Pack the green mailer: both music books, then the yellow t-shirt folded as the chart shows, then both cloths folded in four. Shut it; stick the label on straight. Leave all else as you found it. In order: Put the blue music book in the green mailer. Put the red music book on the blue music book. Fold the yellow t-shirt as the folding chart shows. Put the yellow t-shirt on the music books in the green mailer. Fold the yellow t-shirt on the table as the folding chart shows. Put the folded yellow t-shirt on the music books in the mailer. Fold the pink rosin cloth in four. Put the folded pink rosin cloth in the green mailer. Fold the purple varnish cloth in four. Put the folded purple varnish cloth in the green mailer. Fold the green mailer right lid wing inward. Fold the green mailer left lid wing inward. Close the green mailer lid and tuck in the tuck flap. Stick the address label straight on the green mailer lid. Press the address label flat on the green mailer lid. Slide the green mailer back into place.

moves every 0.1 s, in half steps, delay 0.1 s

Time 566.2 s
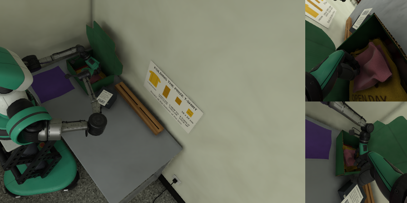C556 R453843500510599506486496599034t515522624i521571625m504571625r488572622l473574609e483793394 L464875542517598511418508557000t515458622i521447624m504446624r487448622l473446610e369828507

L518502481497502495500t501499500i500502500m499500500
L521502478495502493500t501495498i500503499m500502499r500504500l500503500
L522500477495500493500t501496499
L517498480495500493500t501498500i500501500m501501500
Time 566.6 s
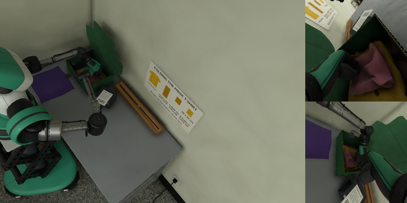C556 R453843500510599506486496599034t515522624i521571625m504571625r488572622l473574609e483793394 L468875538521597508419512558000t515458623i521448624m504446624r487450622l473447610e371829505

L514494483495502493500m500499500
L509484489t500499500l500501500
L504472495t500501500i500501500m500500501r500501500
L498458499
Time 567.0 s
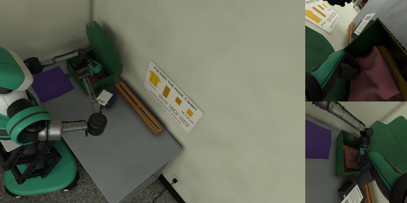C556 R453843500510599506486496599034t515522624i521571625m504571625r488572622l473574609e483793394 L470873536524597506420516558000t515459623i521447625m504446624r487450622l473448610e371829505

L497450497500498500500t500504501i500496500m500497501r500493500l500495499
L494442498502496501500m500497500
L488438498503492503500t500504501i500496501m500497500r500492500l500494500
L486432498503488503500l500495500
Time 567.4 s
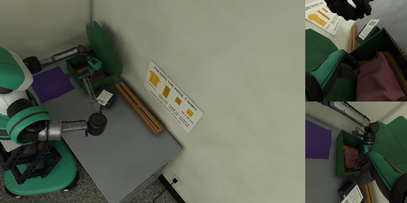C556 R453843500510599506486496599034t515522624i521571625m504571625r488572622l473574609e483793394 L469863535523597508419515557004t515462624i521444625m504443625r487444622l473444609e368829506

L483428499503486505500t500502500i500498500m500498500l500496500
L482428500503484505500
L482436500505484504500t500502500i500498500m500498500r500498500l500498500
L484450500505488504500
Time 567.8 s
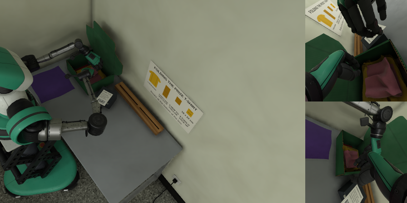C556 R453843500510599506486496599034t515522624i521571625m504571625r488572622l473574609e483793394 L465848535519597512413511548008t515464624i521442625m504441625r487442622l473439609e364828509

L489464501503492503500
L494480500502496501500
hold
L500498500
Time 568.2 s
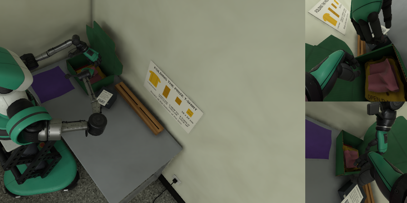C556 R453843500510599506486496599034t515522624i521571625m504571625r488572622l473574609e483793394 L463842535517597515411509544010t515466624i521441626m504441625r487440622l473438609e364828510

hold
hold
B492499500
B479497500
B464494501
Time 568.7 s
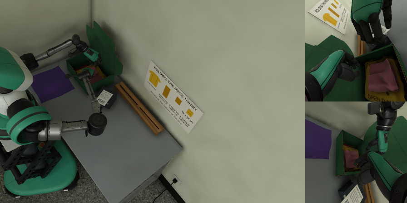C556 R453843499510599505486496599034t515522624i521571625m504571625r488572622l473574609e481793391 L462843535517597515411509544010t515466624i521441626m504441625r487440622l473438609e361828507

B452491501
R491492489 B443490501
B440489500
B442490500
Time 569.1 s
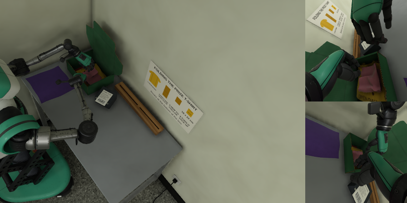C556 R438842482510599506486496599034t515522624i521571625m504571625r488572622l473574609e467793374 L448842518517597515411509544010t515466624i521441626m504441625r487440622l473438609e347828490

B448491501
B458493501
B471494500
B485497500
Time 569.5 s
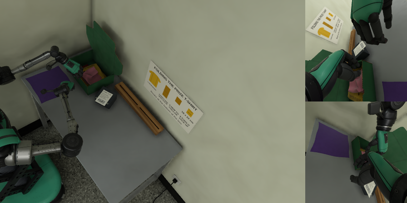C556 R425842466510599506486496599034t515522624i521571625m504571625r488572622l473574609e456793360 L435841502517597516410509544010t515466624i521441626m504441625r487440622l473438609e335828476

hold
hold
L503504505499500502500
hold
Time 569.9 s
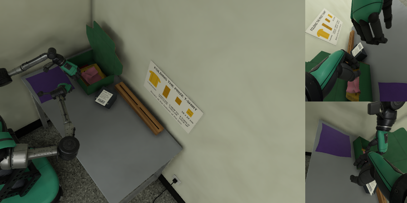C556 R425843465510599505486496599034t515522624i521571625m504571625r488572622l473574609e455793359 L434843501517597515410509544010t515466624i521441626m504441625r487440622l473438609e335828475

hold
hold
L500500500
hold
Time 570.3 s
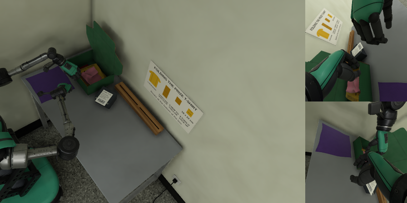C556 R424842464510599506486496599034t515522624i521571625m504571625r488572622l473574609e455793359 L434842500517597515410509544010t515466624i521441626m504441625r487440622l473438609e335827475

hold
hold
R495504506500506500500m500501500l500501500 L499496502499496502500t500502500i500498500m500498500r500499500l500498500
R490510515500512503500t500499500i500501500r500501500 L499492504497494503500t500503500r500498500l500497500
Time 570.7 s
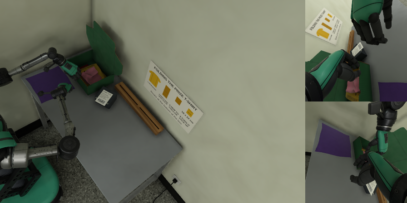C556 R424843465510599506486496599034t515522624i521571625m504571625r488572622l473574609e455794360 L434842501517597515410509543010t515466624i521441626m504441625r487440622l473438609e335827475

R486516522499516504500 L499490507493490505500i500497500m500497500r500497500
R485518530498520506500i500501500m500501500l500501500 L497488510492486506500t500502500l500498500
R480522533498524506500i500501500 L495486512491484508500t500502500i500497500m500497500r500497500l500497500
R477524536499528507500t501499500i500501500m500501500r500501500l500501500 L497484513491484508500t500502500
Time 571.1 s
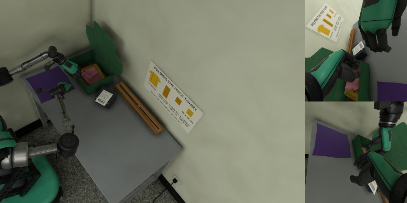C556 R421846470507600503499497600035t514522624i521572625m504572626r488573622l473575609e451796367 L433840502512599512407507536016t515469624i521438626m504437625r487437622l473435609e336826476

R476526537499530507500 L497484513489482509500t500503500i500497500m500497500r500497500l500497500
R476530540499530507500t500498500i500501500m500501500r500501500l500501500 L497482513489482509500
R476530540500530506500 L497482513492480509500t501503500i500497500m500497500r500497500l500497500
R476532540499530504500i500501500m500501500r500501500l500501500 L495482515494480508500
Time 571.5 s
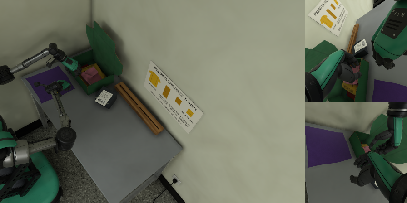C556 R416852478502600501520499598038t515520624i521573625m504573626r488574622l473576609e445801377 L432837505504600505403503523022t514472624i521435626m504434625r487434622l473432609e339822477

R477532536499530504500e463512547 L494484513493482505500t500503500i500497500m500497500r500497500l500497500
R479532534500528503500 L494484513495482503500
R481534528502526501500 L495484512499482502500t500503500i500497500m500498500r500498500l500498500
R482538524500524500500 L495486509500482500500m500498500l499498500
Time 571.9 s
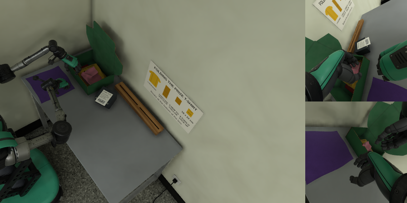C556 R411859485499600500540501592039t515520624i521574626m504574626r488575622l473576609e437804386 L431834507500600501400500509028t515474624i521431626m504431625r487431622l473429609e339821478

R484544525501524498500 L494488510500482500500t500503500i500498500m500498500r500498500l499498500
R484548525501524498500 L494486510500482500500i500498500m500498500l500498500
R482552524501524498500 L495486512500482500500t500502500m500498500r500498500l500498500
R483552523501522498500 L495486512500482500500t500502500i500498500m500498500r500498500l500498500
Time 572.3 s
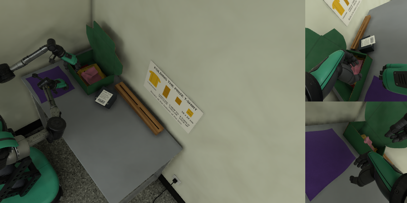C556 R407870491499600500557501582039t515520624i521574626m504574626r488575622l473576609e427809392 L430831510500600501400500495034t515477624i521428626m504429625r487428622l473426609e339821478

R486550520503520497500 L495488509500482500500t500502500m500498500l500498500
R487544518503518497500 L496488507500484500500t500503500i500498500m500498500r500498500l500498500
R490534512503514500500 L495492506500488500500l500498500
R492524509503510500500 L496494505500492500500m500499500
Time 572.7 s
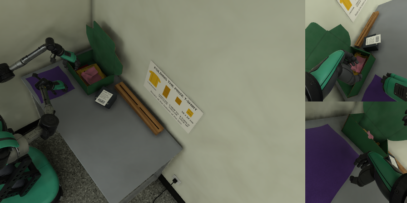C556 R405879495500600501567500575039t515520624i521574626m504574626r488575622l473576609e417813397 L429829512500600501401500484039t515480624i521427626m504426625r487426622l473424609e338821478

R499512504501506498500 L499498502
hold
hold
hold
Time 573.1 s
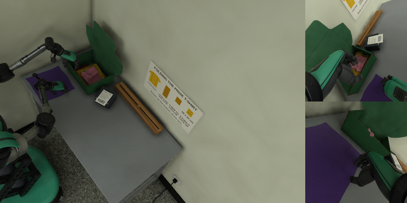C556 R404881495500600501569499572039t515520624i521574626m504574626r488575622l473576609e415813398 L429828512500600501402500482040t515481624i521426626m504426625r487426622l472423609e338821478

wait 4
R498504499
R496508499
R496510499500502500500
R494512500
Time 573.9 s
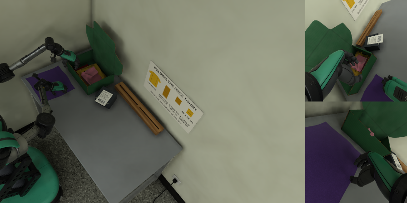C556 R404882495500600501569499572039t515520624i521574626m504574626r488575622l473576609e414814398 L429828512500600501402500482040t515481624i521426626m504426625r487426622l472423609e338821478

R494514500500502500500
R493514499
R496510499
R497508500e493512499
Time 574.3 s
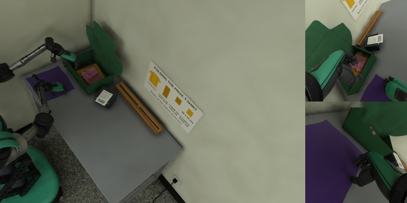C556 R402885495500600501570499571039t515520624i521574626m504574626r488575622l473576609e412815398 L429828512500600501402500482040t515481624i521426626m504426625r487426622l472423609e338821478

hold
hold
Rt501499500
hold
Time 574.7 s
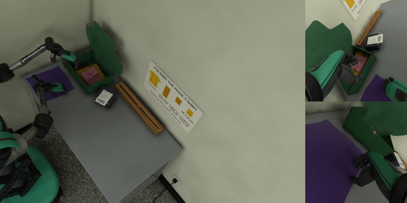C556 R402885495500600501570499571039t514520624i521574626m504574625r488575622l473576609e412816398 L429828512500600501402500482040t515481624i521426626m504426625r487426622l472423609e338821478

Rt502499500
R500504497
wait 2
R500506500
hold
Rt501501501i500497500m500498500r500497500l500498500
R500504500t501504500r500494500l500494500
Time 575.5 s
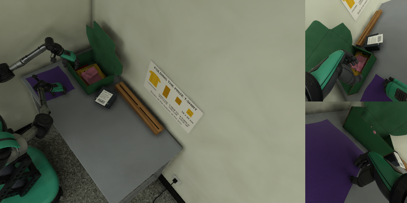C556 R402886495500600501570499571038t515520624i521574626m504574625r488574622l473576609e412816398 L429828512500600501402500482040t515481624i521426626m504426625r487426622l472423609e338821478

Rt501511498i500494499m500496499r500494500l500494500
Rt502518496i500491498m500495499r500495500l500495500
Rt502517496i500491498m500494499r500496500l500496500
R501504498t501514496i499492498m500494499r500497500
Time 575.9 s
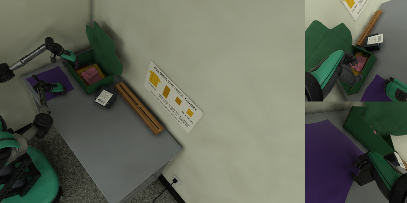C556 R402886495500600501570499571015t516536621i521564624m504568624r488567622l473569609e412816398 L429828512500600501402500482040t515481624i521426626m504426625r487426622l472423609e338821478

Rt500506498r500496500l500496500
Rt499499501i500499500m500498500r500496500l500496500
R500504500t499494503i500501501l500496500
Rt499492503i501503501m500500501r500497500
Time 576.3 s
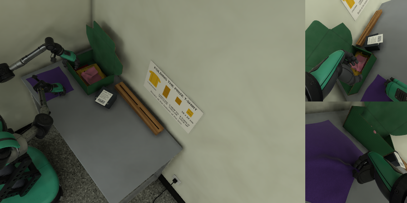C556 R402886495500600501570499571008t516539621i521560623m504564623r488563622l473564609e412816398 L429828512500600501402500482040t515481624i521426626m504426625r487426622l472423609e338821478

Rt499493503i500503502l500498500
Rr500498500
R500506500t500494502m500501501l500499500
Ri500502501m500501501r500501500l500501500
R500506497t500495502i501501501m500500501r500503500l500503500
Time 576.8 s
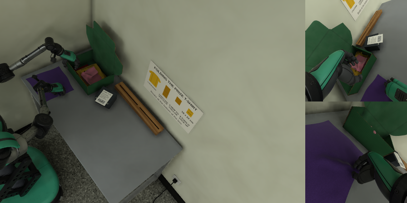C556 R402886496500600502570499571013t515535623i520562625m504564624r488560622l472563609e411816398 L429828512500600501402500482040t515481624i521426626m504426625r487426622l472423609e338821478

Rt500498501m500501501r500499500l500499500
R501506498t500504499i500498499m500499500
Rt501508498i500495499m500497500r500497500l500497500
R500504500t501510497i500495498m500497499
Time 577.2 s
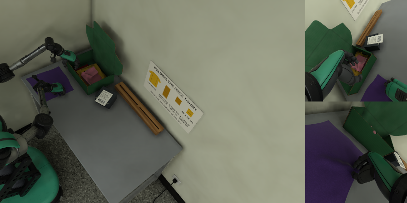C556 R402886495500600502570499571009t516538622i521560624m504563624r488560622l472562609e412816398 L429828512500600501402500482040t515481624i521426626m504426625r487426622l472423609e338821478

Rt501515495i500492498m500496499
R500504500t502519491i499489496m500494498r500499500l500498500
Rt502520490i499488495
R501504498t502520490i499487495m500495498r500498500l500498500
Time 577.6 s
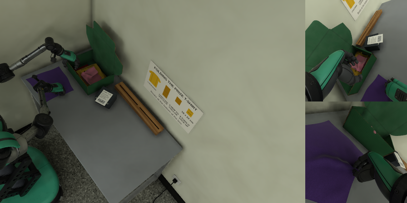C556 R402886496500600502570499571000t516544620i521557624m504558623r488559622l472560609e411816398 L429828512500600501402500482040t515481624i521426626m504426625r487426622l472423609e338821478

R501504498r500498500
Rt502518491m501497499r500498500l500499500
R501506498t502517493i500487496m501497500r500498500l500498500
Rt503518491
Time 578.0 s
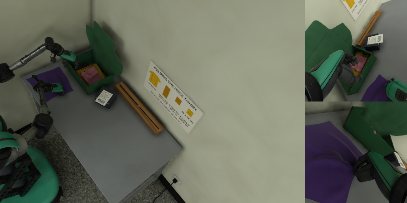C556 R402886495500600502570499571000t516545621i521558624m504557623r488556622l472558609e412817398 L429828512500600501402500482040t515481624i521426626m504426625r487426622l472423609e338821478

Rt503521490i499485495m500496499
Rt503522489i498484494m500495498r500498500l500498500
R500506500m500495498
Rt503523488i499483493m500494498r500498500
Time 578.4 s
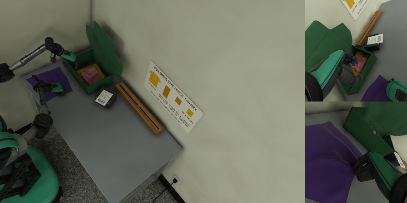C556 R402886496500600502570499571000t515545621i520557625m504556623r488554622l472556609e412817398 L428828512500600501402500482040t515481624i521426626m504426625r487426622l472423609e338821478

Rl500499500
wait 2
R507500495
R508496491
R515494486i500482493
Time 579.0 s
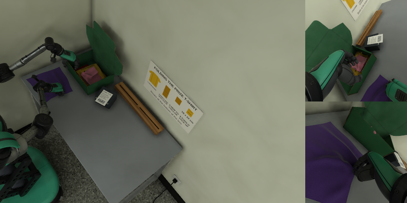C556 R402886495500600501570499571000t515545621i519558625m504556623r488553622l472555609e413817397 L428828512500600501402500482040t515481624i521426626m504426625r487426622l472423609e338821478

R517492480t504523488
R529496469 L497502497502498501500
R538498459t504524488r500499500l500499500 L497504495502496501500
R551500446 L495508493500494500500
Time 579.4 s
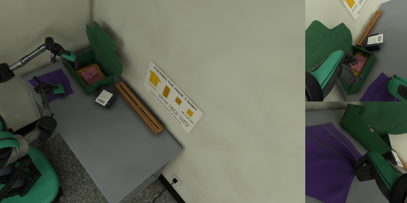C556 R408885489500600502570499571000t515545621i519558625m504555624r488553622l472555609e421818392 L428829512500600501402500480040t515481624i521426626m504426625r487426622l472423609e338822478

R558500439t504524487i501481492e566500444 L497510492500494500500
R560500433t504524487m501493497r500499500e566496438 L495514490500492500500
R561500431e560496436 L495514490500492500500
R559502434l500499500e552498436 L493514489500492500500
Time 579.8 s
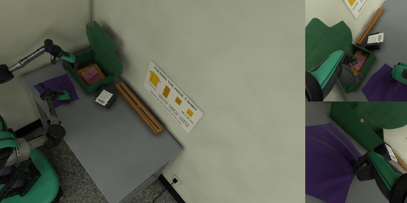C556 R419885477500600502570499571000t516546622i522557625m504555624r488552622l472554609e435818379 L428831510500600501403500476040t515481624i521426626m504426625r487426622l472423609e336824477

R555502439i497481492e544496440 L492516488500490500500
R549500442e537494442 L490520484500490500500
R547500442e534492442 L490526478500490500500
R547500442 L488532471501488498500
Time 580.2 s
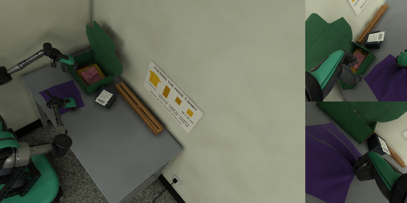C556 R430885465500600502570499571000t516546622i521557625m505555624r488552622l472553609e443817366 L426835507500600501405500469040t515481624i521426626m504426625r487426622l472423609e333828475

R548502441 L487540466501488498500
R547502442 L487544460500488500500
R545502444 L485546456500486500500
R545500447e520482446 L485546456500486500500
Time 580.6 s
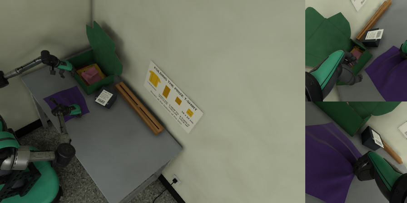C556 R440885453500600502570499571000t516546622i521557625m505555624r488552622l472553609e448815353 L423843500500600501408501461040t515481624i521426626m504426625r487426622l472423609e327835470

R543500450499498502500 L485544456501486498500
R538500456 L487540460501488498500
R530502462 L487538466500490500500
R522500471 L491528474500492500500
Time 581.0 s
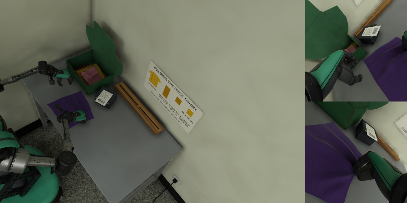C556 R449885443500600501570499572000t516546622i521557625m505555624r488552622l472553609e451812344 L421852492501600502412502452040t515481624i521426626m504426625r487426622l472423609e322840464

R517500480 L494520482
R509500489 L498510490500498500500
hold
hold
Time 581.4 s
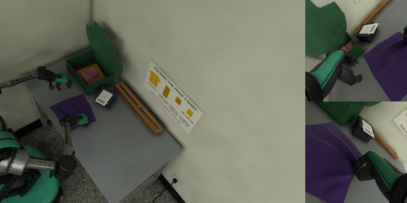C556 R452885440500600501570499572000t516546622i521557625m505555624r488552622l472553609e452811341 L420856488501600502414502449040t515481624i521426626m504426625r487426622l472423609e320842463

hold
L501510496
L503522490500498500500
L504536483500496500500
L507540480500494500500
